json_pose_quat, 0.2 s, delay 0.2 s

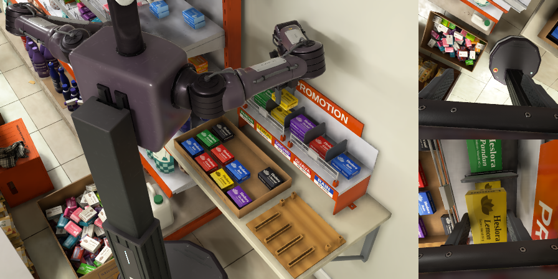R 553 -245 1060, 0 0 -100, 91 -42 0, 55. L 261 291 1058, 0 0 -100, 0 -100 0, 110. Base. Camera -718 -750 2240, 58 39 -72, 52 -86 -5
{"right": {"position": [0.553, -0.245, 1.060], "rotation": [0.001, -0.842, -0.540, 0.001], "gripper": 0.055}, "left": {"position": [0.261, 0.291, 1.058], "rotation": [0.000, 1.000, 0.000, -0.001], "gripper": 0.110}, "base": [0.000, 0.000, 0.000]}

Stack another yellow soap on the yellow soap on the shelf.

{"right": {"position": [0.556, -0.245, 1.060], "rotation": [0.000, -0.843, -0.539, -0.001], "gripper": 0.052}, "left": {"position": [0.260, 0.291, 1.058], "rotation": [0.001, 1.000, 0.000, -0.001]}}
